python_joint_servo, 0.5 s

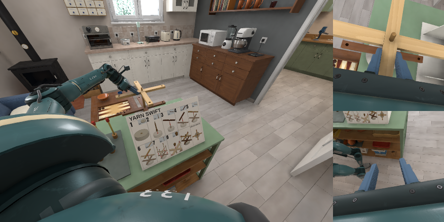R joints 65 64 -44 64 -62 99 -76, 500 -405 346, 12 73 -68, 99 -16 0, 48. L joints 51 74 -47 59 -69 65 -56, 528 576 245, 56 -31 -77, -49 -87 0, 29. Torso joints 435. Base. Head 34 40. Camera 100 47 622, 64 43 -64, 56 -83 0
right.servo_j([1.141, 1.124, -0.772, 1.126, -1.081, 1.728, -1.333])
right.gripper.move(0.048)
left.servo_j([0.892, 1.299, -0.812, 1.028, -1.204, 1.129, -0.982])
left.gripper.move(0.029)
torso.move(0.435)
base.move(0.000, 0.000, 0.000)
head.move(0.590, 0.699)

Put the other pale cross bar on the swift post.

left.servo_j([0.882, 1.298, -0.811, 1.028, -1.196, 1.121, -0.992])
left.gripper.move(0.000)
head.move(0.589, 0.699)
